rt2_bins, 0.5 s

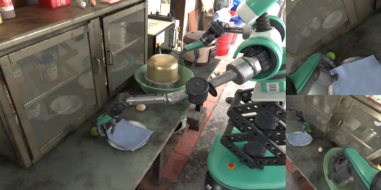R 428 133 280, 2 19 -98, 96 27 7, 34, tips 15 22 124, 21 72 125, 4 72 125, -13 72 122, -27 74 109. L 652 588 46, -11 -1 -99, -97 -21 11, 15, tips 15 -32 124, 21 -62 125, 4 -62 125, -12 -62 122, -28 -64 109. Camera 68 1288 841, 41 -73 -54, -87 -49 0

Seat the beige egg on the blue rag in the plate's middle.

0 128 128 128 128 128 128 163 128 128 128 128 128 128 128 128 128 128 128 128 128 128 128 129 134 155 128 128 128 148 128 140 128 128 116 128 128 115 128 128 116 128 128 116 127
